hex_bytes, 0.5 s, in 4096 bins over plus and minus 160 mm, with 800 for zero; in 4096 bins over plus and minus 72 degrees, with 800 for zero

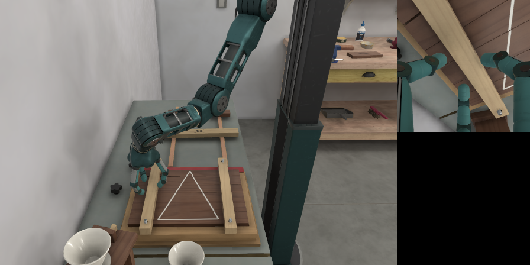R -167 640 741, 4 100 0, 51 -2 -86, 53, tips 0 -35 152, 31 18 153, -30 17 152. Base. Camera 739, 0 52 86, 100 1 0

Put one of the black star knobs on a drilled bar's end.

8317357C18047787E8AEE8008367F97C07DC7F48437D57F2800800800
